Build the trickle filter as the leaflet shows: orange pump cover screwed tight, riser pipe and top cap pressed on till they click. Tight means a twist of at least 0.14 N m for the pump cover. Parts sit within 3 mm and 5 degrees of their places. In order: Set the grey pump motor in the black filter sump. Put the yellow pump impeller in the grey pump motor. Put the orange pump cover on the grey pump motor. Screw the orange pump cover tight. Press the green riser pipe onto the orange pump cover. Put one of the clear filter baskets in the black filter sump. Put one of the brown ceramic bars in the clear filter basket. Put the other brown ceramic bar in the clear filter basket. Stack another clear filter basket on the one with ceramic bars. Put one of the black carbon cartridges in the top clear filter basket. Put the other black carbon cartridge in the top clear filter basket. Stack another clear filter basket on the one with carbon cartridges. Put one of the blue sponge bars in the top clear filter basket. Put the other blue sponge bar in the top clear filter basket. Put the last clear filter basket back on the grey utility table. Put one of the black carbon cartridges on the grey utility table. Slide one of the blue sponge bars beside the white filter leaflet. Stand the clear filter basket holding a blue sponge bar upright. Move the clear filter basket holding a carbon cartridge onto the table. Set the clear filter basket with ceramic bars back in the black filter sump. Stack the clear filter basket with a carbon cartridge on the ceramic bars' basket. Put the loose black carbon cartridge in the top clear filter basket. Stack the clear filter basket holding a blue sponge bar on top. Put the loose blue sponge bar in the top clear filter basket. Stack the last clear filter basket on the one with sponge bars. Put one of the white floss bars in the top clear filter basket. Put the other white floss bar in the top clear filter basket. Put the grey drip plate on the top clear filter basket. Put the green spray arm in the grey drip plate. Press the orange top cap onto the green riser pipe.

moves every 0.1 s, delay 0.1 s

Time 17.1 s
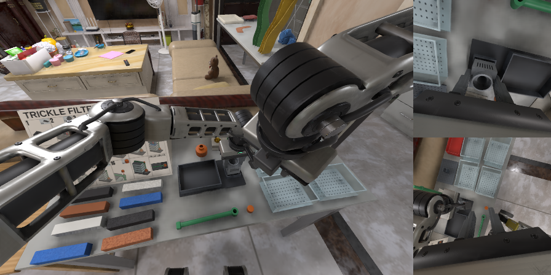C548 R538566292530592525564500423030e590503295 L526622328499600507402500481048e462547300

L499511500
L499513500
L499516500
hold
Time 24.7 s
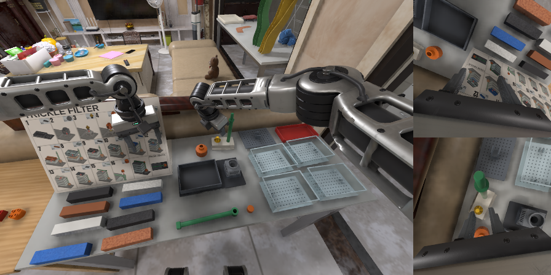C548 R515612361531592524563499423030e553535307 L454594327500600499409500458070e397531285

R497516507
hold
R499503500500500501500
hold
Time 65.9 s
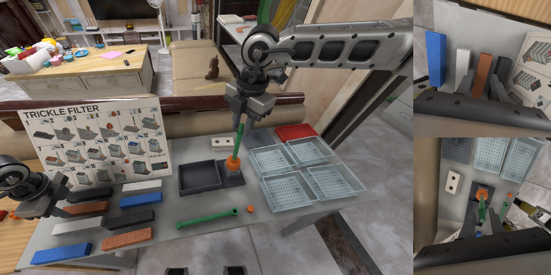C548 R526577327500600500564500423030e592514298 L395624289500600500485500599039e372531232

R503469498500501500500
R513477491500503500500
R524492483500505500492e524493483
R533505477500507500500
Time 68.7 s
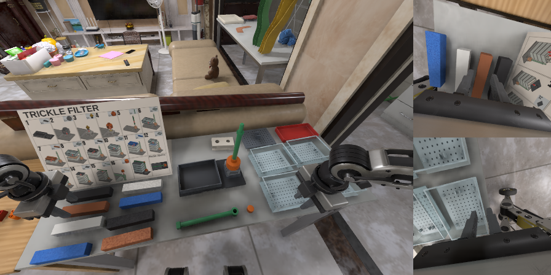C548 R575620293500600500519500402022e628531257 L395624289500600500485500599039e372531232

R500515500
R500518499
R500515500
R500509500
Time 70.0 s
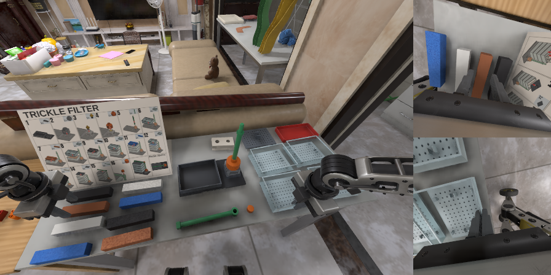C548 R575629292500600500519500402003e627534261 L395624289500600500485500599039e372531232

R500491500
R500482500
R500475500
R500472500
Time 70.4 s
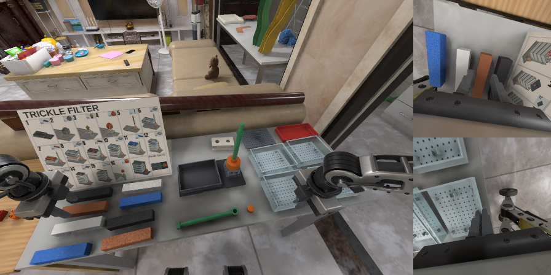C548 R575625292500600500519500402003e628533259 L395624289500600500485500599039e372531232

R500473500
R500480500
R500488501
R500495500
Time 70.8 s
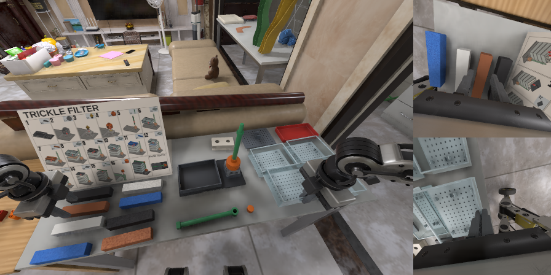C548 R575614292500600500519500402003e629530254 L395624289500600500485500599039e372531232

hold
R500499500
hold
hold
R498494501
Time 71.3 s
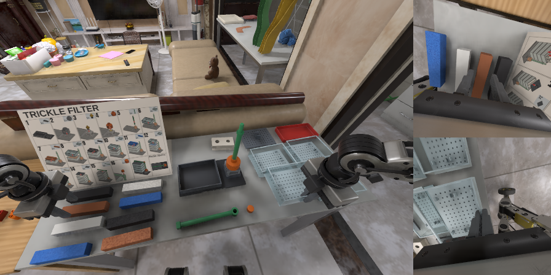C548 R575612292500600500519500402003e629530253 L395624289500600500485500599039e372531232

R496486501
R493474501
R490464502
R487455503e498488504
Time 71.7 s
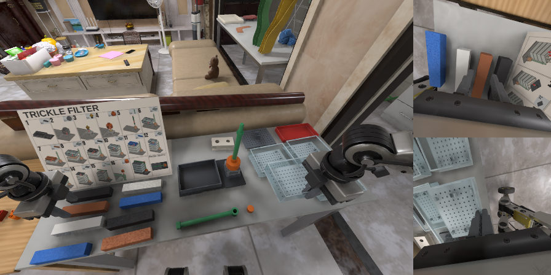C548 R573604293500600500519500402003e630529253 L395624289500600500485500599039e372531232

R486451503e497486508
R485449503e496486511
R485449502e494484513
R484449503
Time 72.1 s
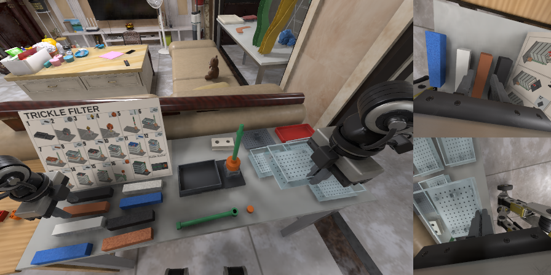C548 R567583294500600500519500402003e629524256 L395625289500600500485500599039e372531233

R481451504
R474456506
R466463507
R457475509e470471539
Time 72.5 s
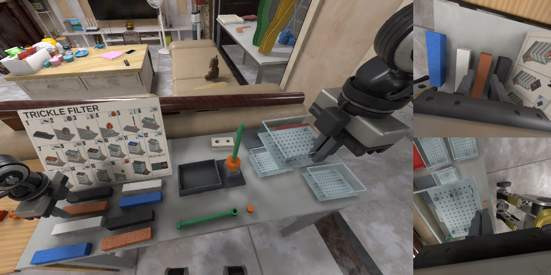C548 R557563296500600500519500402003e624515265 L395624289500600500485500599039e372531232

R451486510501500500500
R449494511
R448498510
R447500511e453487533
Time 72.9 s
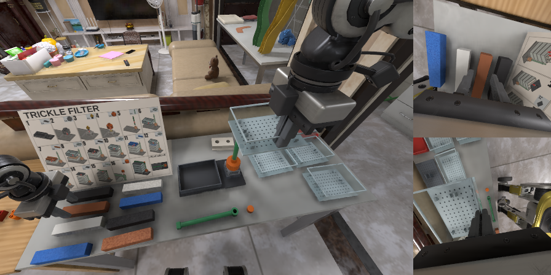C548 R536557300501600500519500402003e609504282 L395624289500600500485500599039e372531232

R447502511e452489529
R448507511e452494525
R451513510e453501522
R459526509e460509519
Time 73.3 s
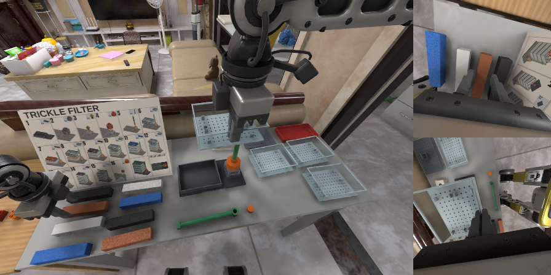C548 R513559304501600500519500402003e587499296 L396624289500600500485500599039e372530232

R468538508e469515516
R480548506
R489552503
R494554502
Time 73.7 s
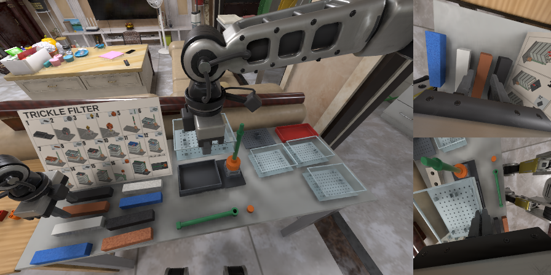C548 R501576306501600500519500402003e572505303 L396624289500600500485500599039e372531232

R495554502
R495554502
R495552502
R496548501
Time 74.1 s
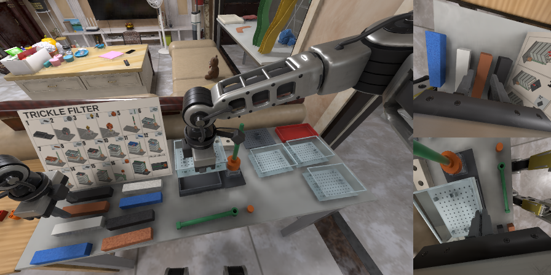C548 R498599307500600500519500402003e567518306 L396624289500600500485500599039e372531232

R497543501
R498531501e490515501
R499518500e496509500
R500507500e498504500
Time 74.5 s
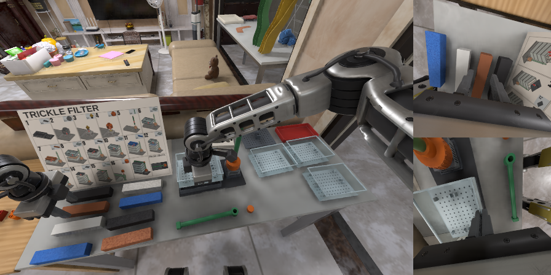C548 R497615307500600500519500402003e562529307 L396624289500600500485500599039e372531232

hold
hold
R500499500
R500500500
hold
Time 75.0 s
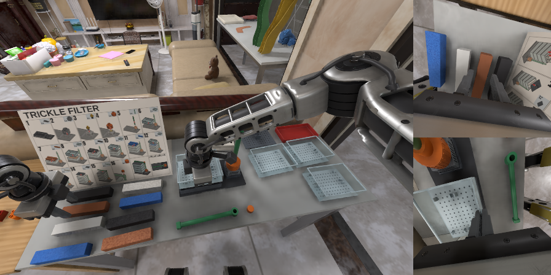C548 R497617307500600500519500402003e562530307 L396624289500600500485500599039e372531232

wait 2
R499503500 L500504500
R499506501 L500509501
R499508501 L500513501
R500509500 L500515501
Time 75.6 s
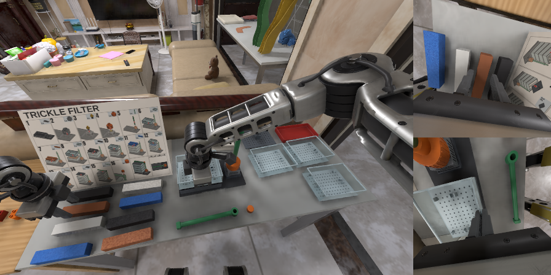C548 R497618308500600500519500402003e561531307 L395626289500600500485500599039e372531234

R500508500 L500513500
R500506500 L500509500
L500504500
R501501500500500500500
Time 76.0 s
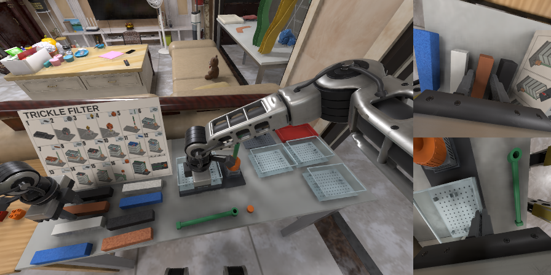C548 R497621308500600500519500402003e561533307 L396631289500600500485500599039e373532237

hold
L500500500500500500461
hold
hold
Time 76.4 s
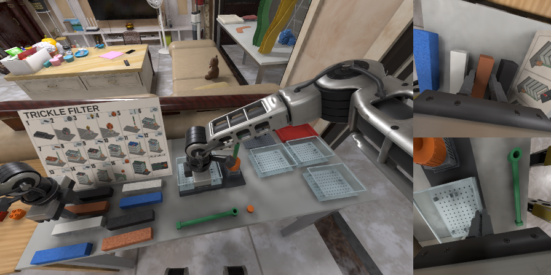C548 R497622308500600500519500402003e561533307 L396632289500600500485500599028e373532237

hold
L500499500
L500495500
L500489501
L500481501
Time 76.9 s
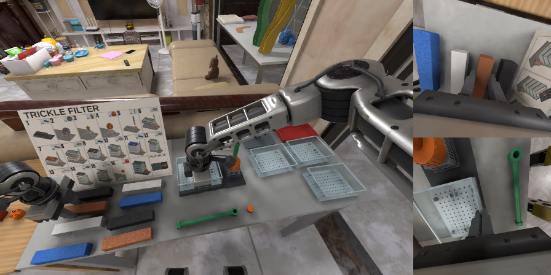C548 R497622308500600500519500402003e561533307 L395631289500600500485500599029e373532237

L501475500
L501478500
L500485500
L500493500
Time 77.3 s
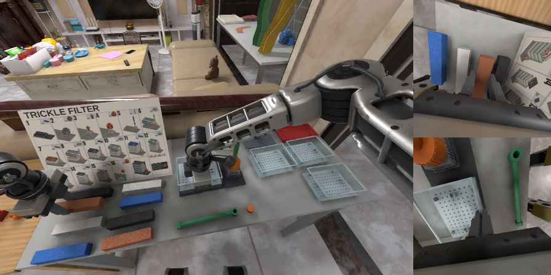C548 R497622308500600500519500402003e561533307 L396622289500600500485500599029e372530232

hold
L500500500
hold
R500502500500500500515
R500502500500500500513
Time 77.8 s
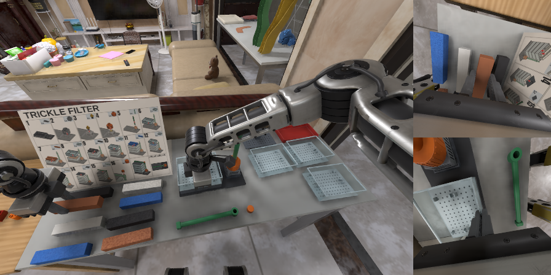C548 R497622308500600500519500402003e561533307 L396621289500600500485500599029e372530231

hold
hold
R500498500 L501499500
R500493500 L506497502
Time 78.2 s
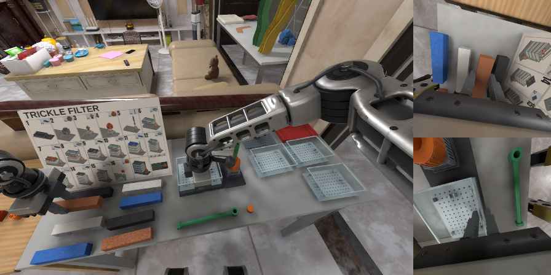C548 R497622308500600500519500402016e561533307 L396621289500600500485500599029e372530231

R501486500 L512495505
R503476499 L523492509
R508470498 L534488513
R521477494 L542486517500499500500
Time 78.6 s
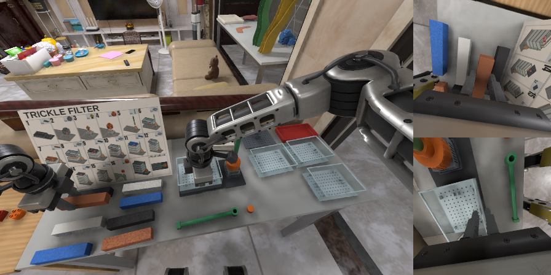C548 R498614307500600500519501402016e563530307 L403618292500600500485500599029e372531234

R536490490500501500506 L546485518
R546498491 L548486518e509497543
R551501496 L548487519e513494546
R553503502 L548489520e517496547
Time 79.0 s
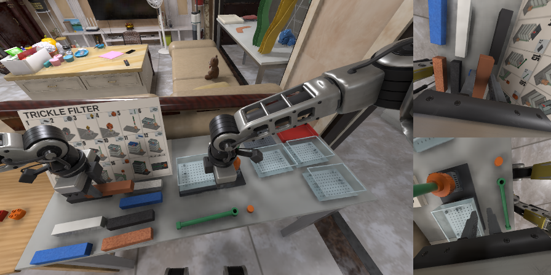C548 R514610304499600501518501402022e577524305 L423612300500600500484500599029e375531249

R553503506 L549492519500499499500e521499546
R552503508499501500500 L549493519
R553503509e541495473 L549493519
R553503509e540503469 L549494519501499500500
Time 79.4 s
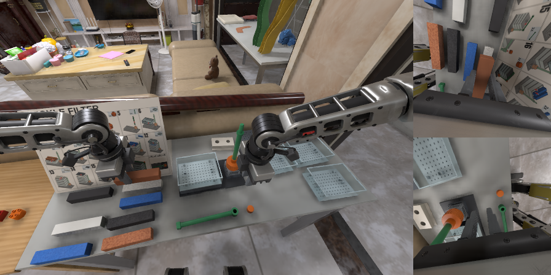C548 R537611307499600500518500402022e598522296 L444609308500600500483500599029e384530270

R552503509e540508465 L549494519
R553503509500501499500 L549494519
R553503509e531507464 L549493519
R552503509e526510465 L549494518
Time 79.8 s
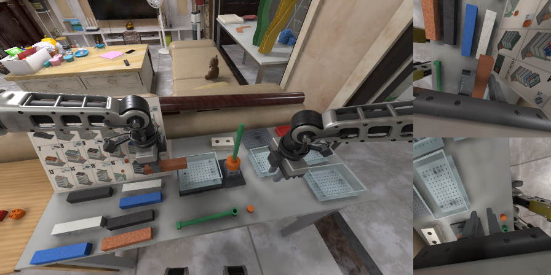C548 R560612311500600500517500401022e614524281 L465606317500600500482500598029e399531287

R553503509e522506466 L548495518500499499500
R553503509e517501470 L541498516
R552502509500501500500 L532501513
R552502510 L519506508
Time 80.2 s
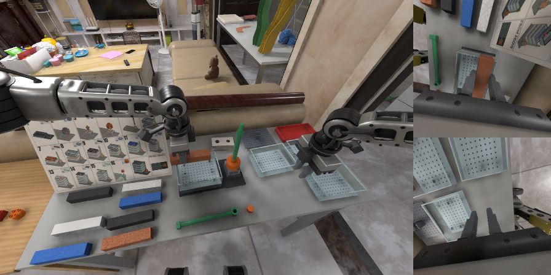C548 R583613315500600500516500401022e624526267 L484604324500600500481500598029e417532298

R552503511 L507510503
R549503516 L501508501
R545503522500501499500
R537505524 L500500500
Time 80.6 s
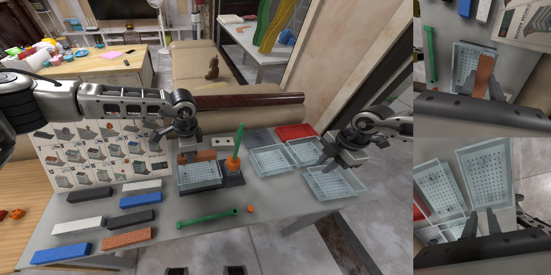C548 R605614321499600500515500401022e627528260 L487608325500600500481500598029e422534300

R528509520
R516512512
R506512504
R501508501
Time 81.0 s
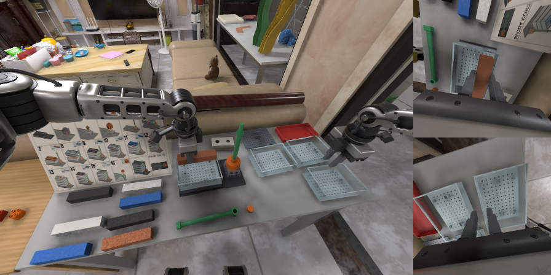C548 R615619328500600500515500401022e625529265 L487608325500600500481500598029e422534300

hold
hold
hold
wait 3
L500504500500500501500
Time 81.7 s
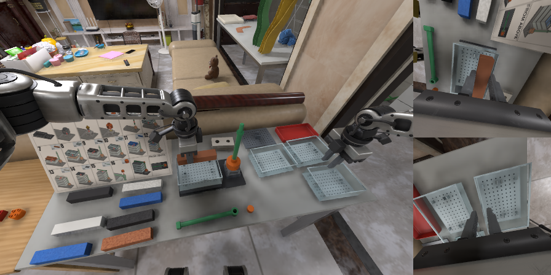C548 R615620328500600500515500401022e625530266 L487608325500600500481500598029e422534300

L500510500
L500517499
L500521500
L500520500
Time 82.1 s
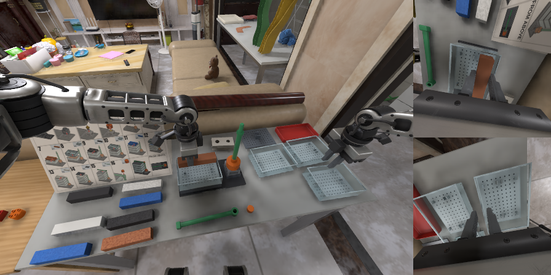C548 R615620328500600500515500401022e625530266 L487613325499600500481500598029e423536300

L500516500
L500512500
L500509500
L500507500
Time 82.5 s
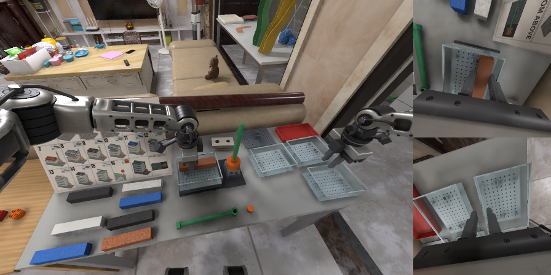C548 R615620328500600500515500401022e625530266 L487620325499600500481500598029e425540300

L500506500
hold
hold
hold
L499500500500500500515
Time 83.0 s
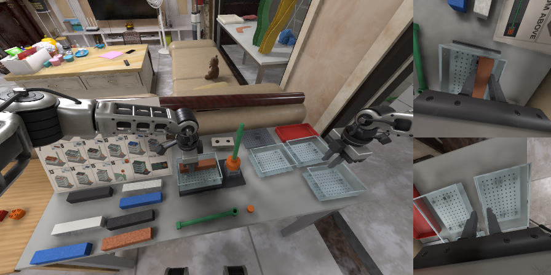C548 R615620328500600500515500401022e625530266 L487622325500600500481500598029e425542299

hold
L500498500500500500496
L500493502
L499485502
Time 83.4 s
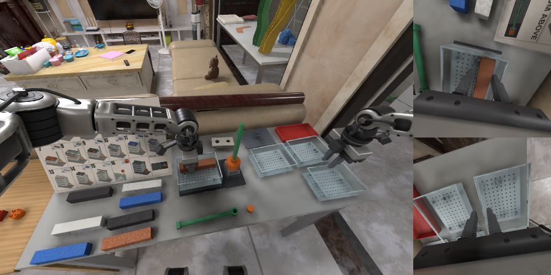C548 R615620328500600500515500401022e625530266 L487621325500600500481500598034e425542299

L497474497
L493468492501499499500e483478497
L484479482501499496500
L473494471501499495504
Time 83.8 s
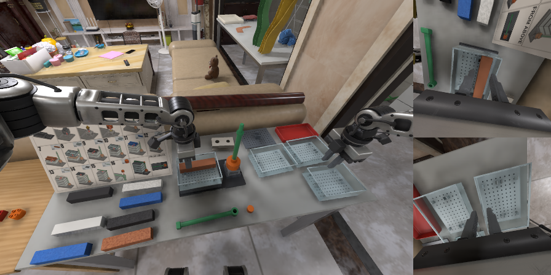C548 R615620328500600500515500401022e625530266 L485610323501600501480499598035e421536299

L466504464501500494500
L464506461501500493500
L463507459500499492500
L463507459501499492500
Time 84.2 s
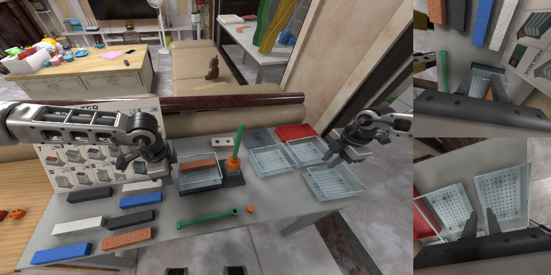C548 R615620328500600500515500401022e625530266 L471612307511599503480499598039e401535288

L463507460501499493500
L463507460501499493500
L463507460501499492500
L463506459501500492500
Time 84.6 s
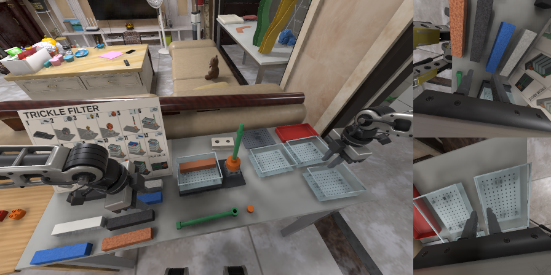C548 R615620328500600500515500401022e625530266 L455615290523597506478499598039e382536265

L463506460501500493500
L464507461501499493500
L468509466501499494500
L474511473501499495500
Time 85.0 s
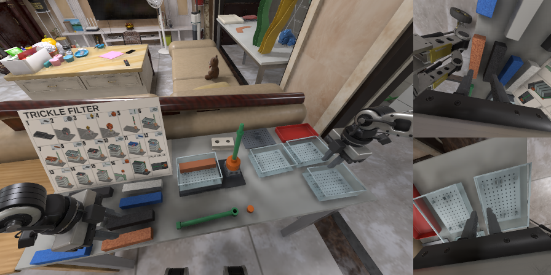C548 R615620328500600500515500401022e625530266 L439617273533594508477500597039e372531232

L485513484
L494514493
L498509499
L499503500
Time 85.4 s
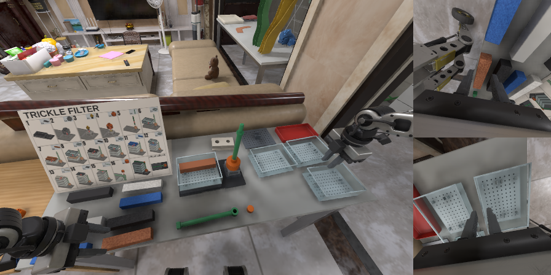C548 R615620328500600500515500401022e625530266 L434623266536593509477500597039e373528221

hold
hold
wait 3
L500504501
L500509501
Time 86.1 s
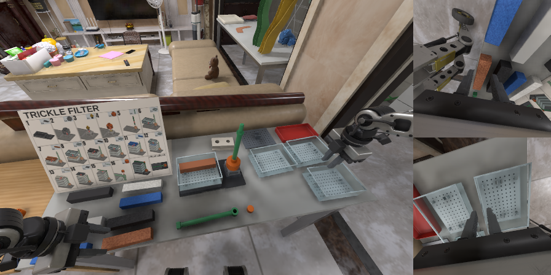C548 R615620328500600500515500401022e625530266 L434623266536593509477500597039e373528222

L500514501
L500516500
L500513500
L500509500
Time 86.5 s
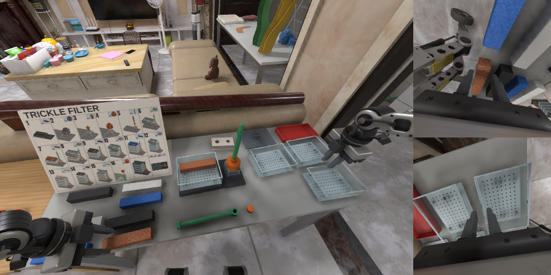C548 R615620328500600500515500401022e625530266 L434628267536593509477500597039e372530226

hold
hold
hold
L500500500500501500461
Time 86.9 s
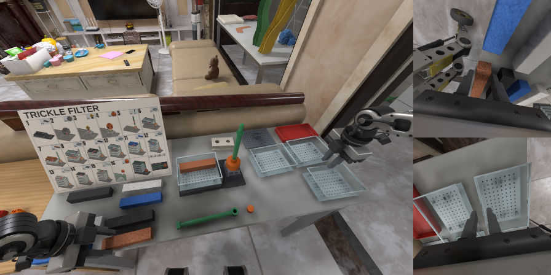C548 R615620328500600500515500401022e625530266 L434631267536593509477500597039e372531228

hold
hold
hold
L500497500
L500493500
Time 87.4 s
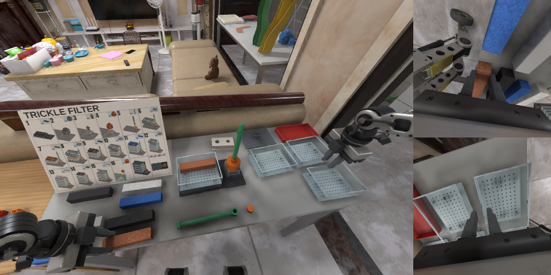C548 R615620328500600500515500401022e625530266 L434631267536593508478500597029e372531228

L500485500
L501477500
L501476500
L500482500
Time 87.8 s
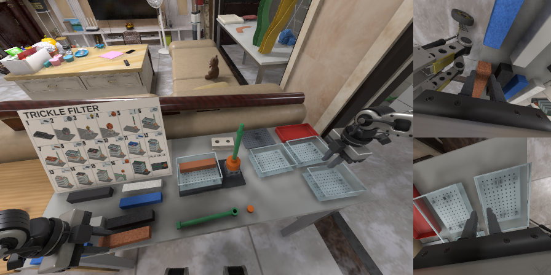C548 R615620328500600500515500401022e625530266 L434626267536593508477500597029e372529223

L500489500
hold
hold
hold
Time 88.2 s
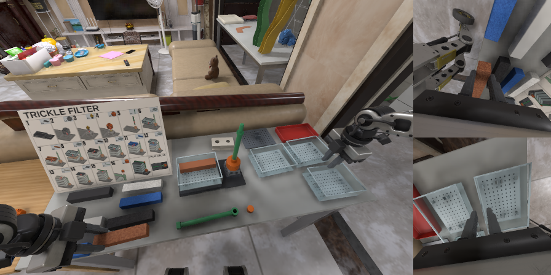C548 R615620328500600500515500401022e625530266 L434619267536593508478500597029e373527219

hold
L504497504
L510493510
L520488518
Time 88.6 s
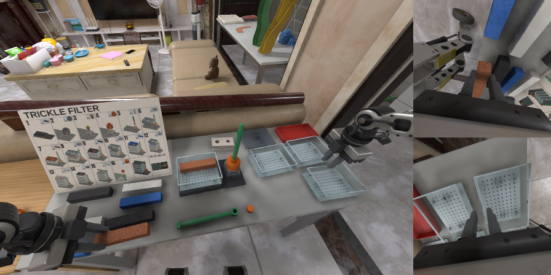C548 R615620328500600500515500401022e625530266 L435619268536593508478500597029e373527220

L529484526
L536482531500501499500
L539482534
L540484536501501499500
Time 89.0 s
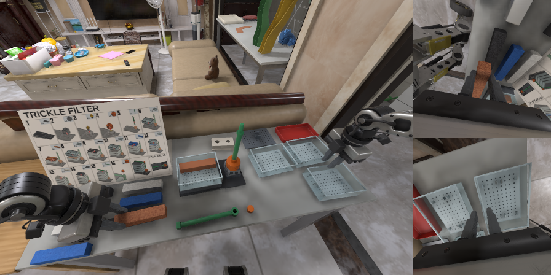C548 R615620328500600500515500401022e625530266 L448612279536593508478500598029e373532235

L540486537e518506561
L541488537e524502561
L541490536500501500500
L541491536
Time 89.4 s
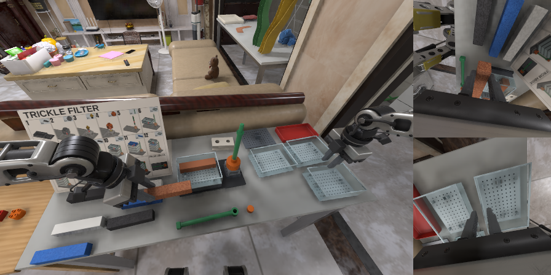C548 R615620328500600500515500401022e625530266 L465606295537593508479500598029e380535261

L540491536
L536494532501501499500
L529498526
L517505515
